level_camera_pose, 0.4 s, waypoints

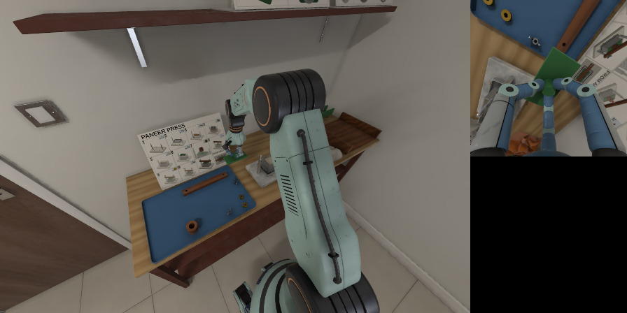R 2 557 566, -1 100 0, -51 0 86, 16, tips 0 -16 146, 14 8 146, -14 8 147. Base. Camera 712, 0 71 70, 100 0 0
R500639391499600500449500586016t500500500i500500500m500500500 B500500500

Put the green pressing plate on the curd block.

R532633405500600500449500586001t500512494i484491491m516490491
